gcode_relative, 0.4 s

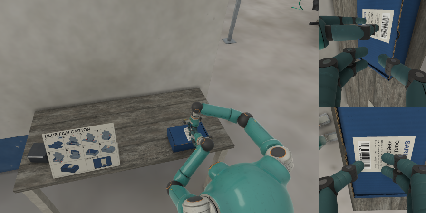R 539 -134 128, 0 -1 -100, 97 -24 0, 27, tips 0 -22 145, 12 22 147, -12 21 147. L 473 -79 172, 73 -18 -66, -64 17 -75, 15, tips 0 17 145, 12 -15 147, -12 -15 146. Base. Camera -149 521 1236, 63 -36 -69, -48 -88 2

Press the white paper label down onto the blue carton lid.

T1 G91 G1 X-4.5 Y-8.0 Z9.1 A0.0 B0.0 C0.0 S36.4
T1 M100 (thumb) 0.0 -7.9 0.4
T1 M100 (index) 0.0 8.5 0.3
T1 M100 (middle) 0.0 7.3 -0.4
T2 G91 G1 X-2.9 Y0.9 Z1.5 A0.0 B0.0 C0.0 S26.4
T2 M100 (thumb) 0.0 9.4 0.1
T2 M100 (index) 0.0 -8.9 -0.1
T2 M100 (middle) 0.0 -8.7 -0.1
